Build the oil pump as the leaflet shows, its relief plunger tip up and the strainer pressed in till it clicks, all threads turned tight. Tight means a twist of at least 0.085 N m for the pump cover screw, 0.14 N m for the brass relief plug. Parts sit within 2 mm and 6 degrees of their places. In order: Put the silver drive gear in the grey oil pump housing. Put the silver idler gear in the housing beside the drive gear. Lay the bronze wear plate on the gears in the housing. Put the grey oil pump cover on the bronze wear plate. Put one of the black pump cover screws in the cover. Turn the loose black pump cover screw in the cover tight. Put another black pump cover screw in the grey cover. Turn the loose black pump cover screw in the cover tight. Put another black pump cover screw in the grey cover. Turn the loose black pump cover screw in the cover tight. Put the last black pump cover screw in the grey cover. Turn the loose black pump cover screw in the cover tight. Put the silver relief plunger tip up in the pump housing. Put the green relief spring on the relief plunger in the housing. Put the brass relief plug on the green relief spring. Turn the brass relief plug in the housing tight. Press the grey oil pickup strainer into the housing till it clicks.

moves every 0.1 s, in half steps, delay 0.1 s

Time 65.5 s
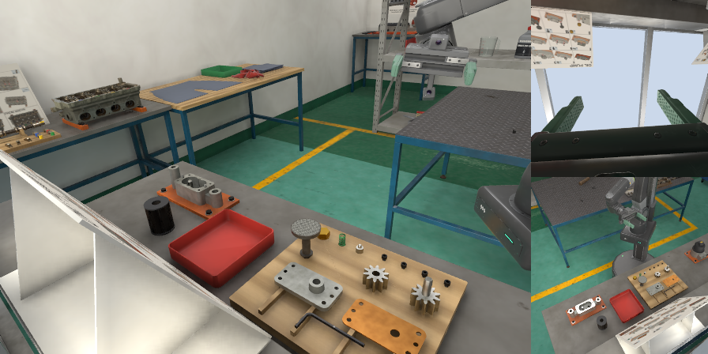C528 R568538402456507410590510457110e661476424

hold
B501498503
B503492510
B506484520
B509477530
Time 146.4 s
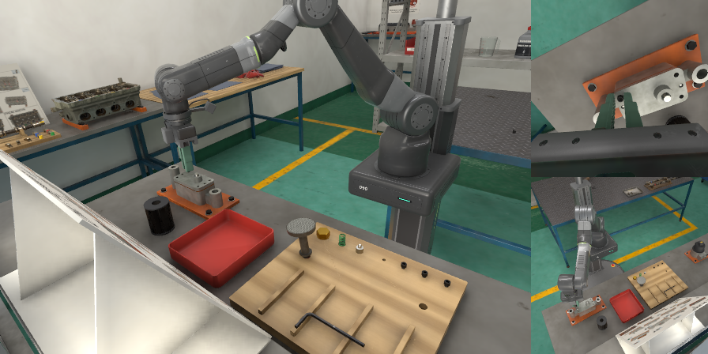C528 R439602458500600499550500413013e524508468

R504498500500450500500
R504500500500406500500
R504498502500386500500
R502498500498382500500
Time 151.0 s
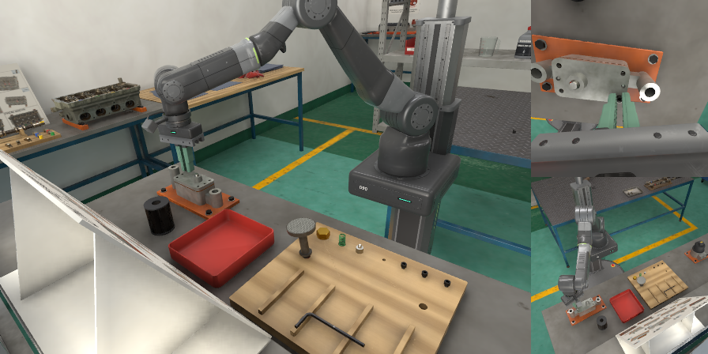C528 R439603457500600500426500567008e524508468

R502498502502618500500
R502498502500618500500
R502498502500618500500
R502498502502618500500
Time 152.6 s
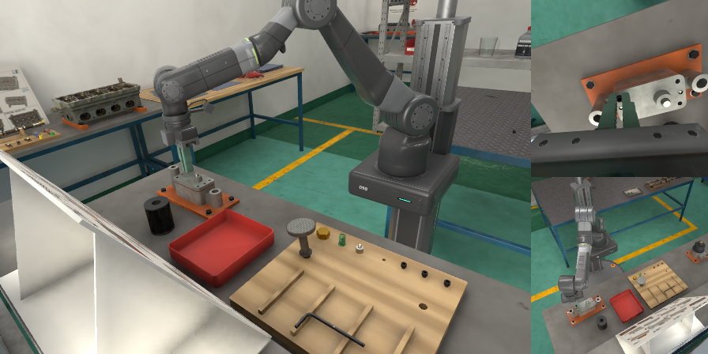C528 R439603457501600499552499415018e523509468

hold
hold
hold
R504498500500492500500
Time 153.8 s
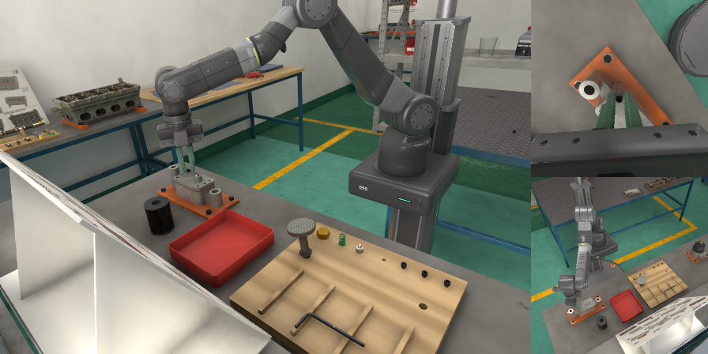C528 R439603457500600500594500533013e524508468

R502498500500382500500
R502498500500382500500
R504496500500382500500
R504498500500382500500
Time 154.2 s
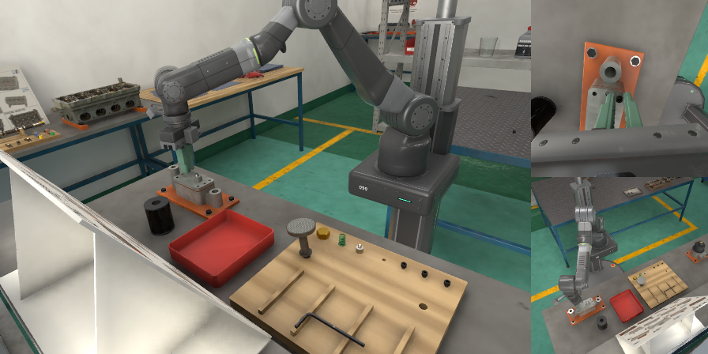C528 R439603457500600500522500597013e524508468

R502498500500382500500
R502498500500382500500
R502498502498382500500
R502498502498382500500
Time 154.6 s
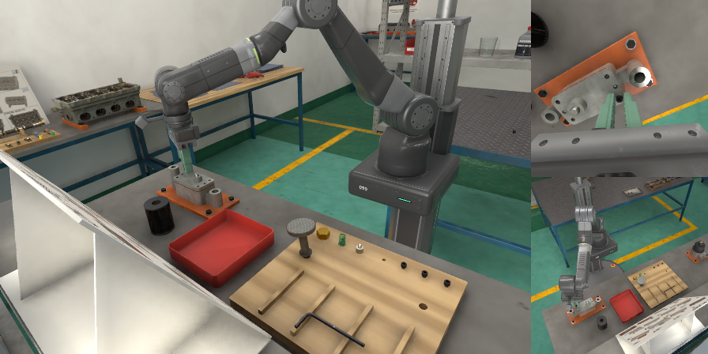C528 R439603457500600500438500578013e524508468

R502498500500382500500
R504498500500382500500
R504498500500382500500
R502496500500382500500
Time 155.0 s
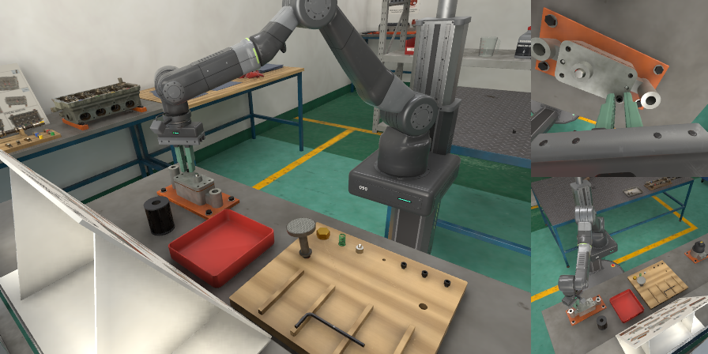C528 R439603457500600500400500501013e524508468

R502498500500382500500
R502498500498382500500
R504498502498382500500
R504498502500382500500
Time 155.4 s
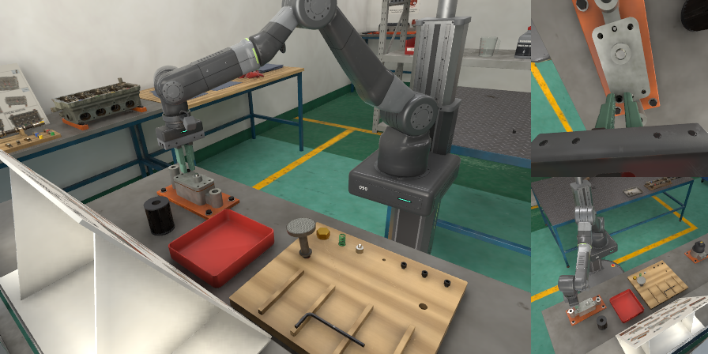C528 R439603457500600500437500422013e524509468

R504498500500382500500
R502498500498390500487
R502498500498432500500
R502498500500476500500
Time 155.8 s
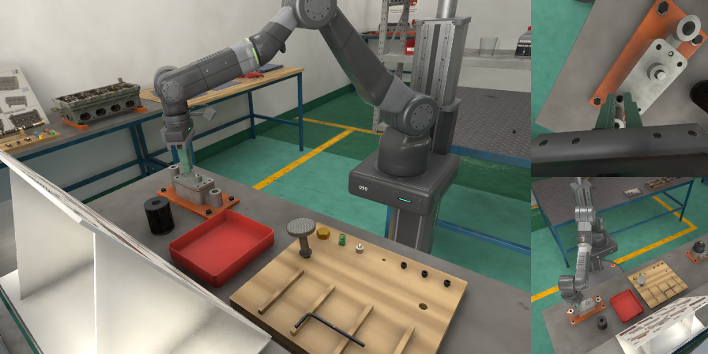C528 R439603457501600500506500400013e524509468

hold
hold
R502498502500500502500
hold
hold
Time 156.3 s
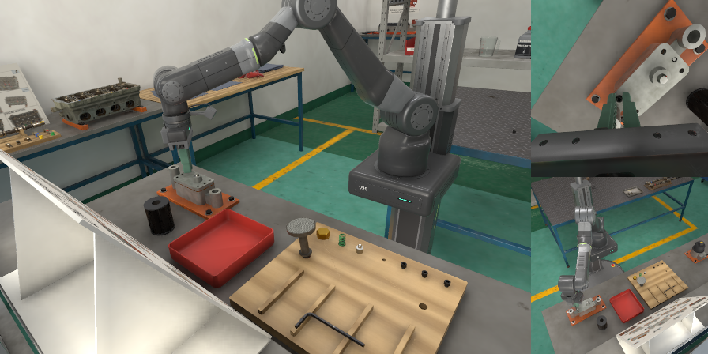C528 R439603457500600500508500400009e524509468

R502498502500550500500
R502498500500600500500
R502498500500616500500
R502498500502618500500
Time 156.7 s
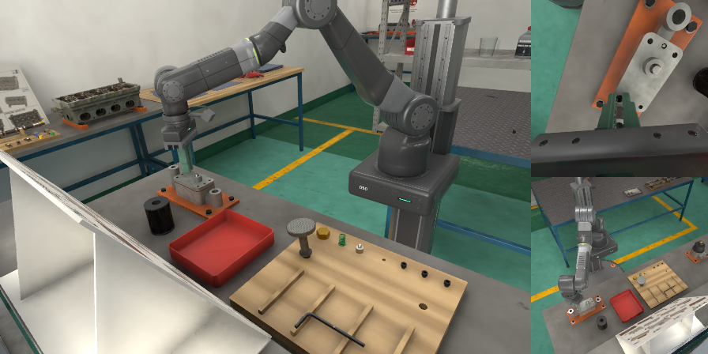C528 R439603457500600499461500408009e524509468

R502498502502618500500
R502498502502618500500
R502498502502618500500
R502498502502618500500
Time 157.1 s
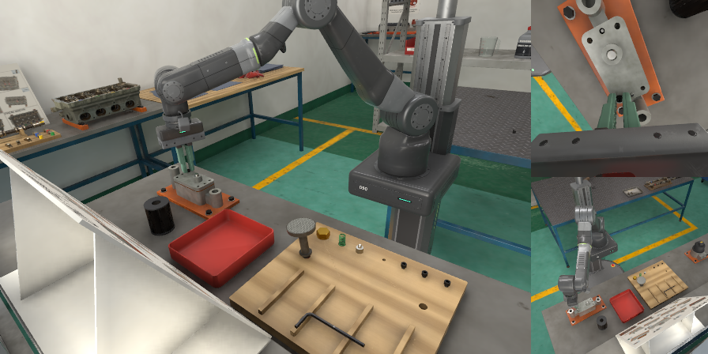C528 R439603457500600500407500462009e524509468

R502498502502618500500
R502498500502618500500
R502498500502618502500
R502498502502618502500
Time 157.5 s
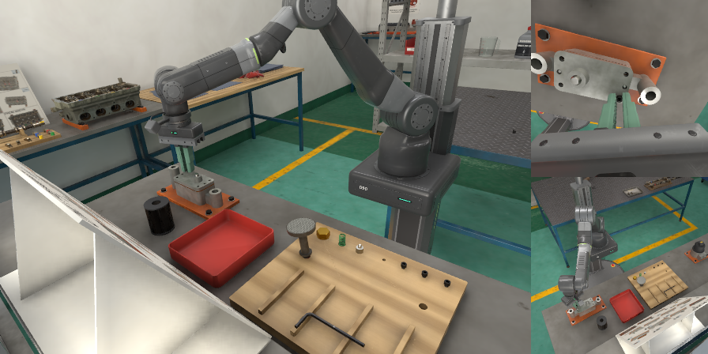C528 R439603457500600500419500558009e524509468

R502498502500618500500
R502498502500620500500
R502498502500620500500
R502498502502618502500
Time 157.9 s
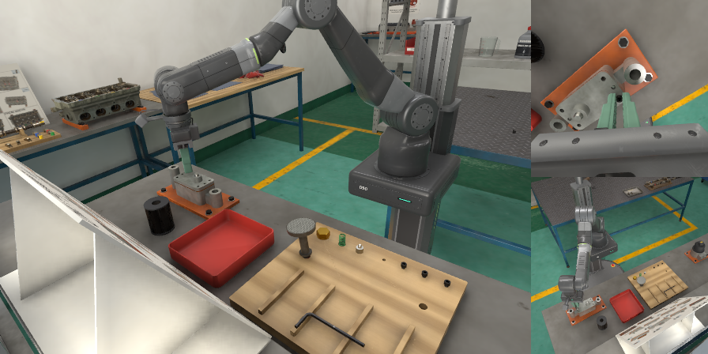C528 R439603457500600500484500599009e524509468

R502498502502618500500
R502498502502618500500
R502498502502618500500
R502498502502618502500
